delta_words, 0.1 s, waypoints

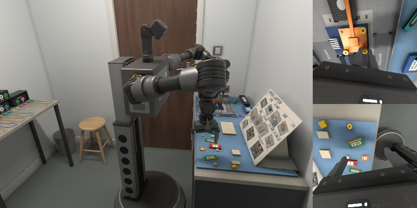R 226 605 862, 0 100 0, -100 0 -9, 110. L 507 645 1514, 0 100 -1, 88 0 -47, 15. Base. Camera 1509, -2 40 92, 100 4 0

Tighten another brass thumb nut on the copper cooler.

R away 1 tipaway 0 L up 1 ccw 46 open 7 B500500500
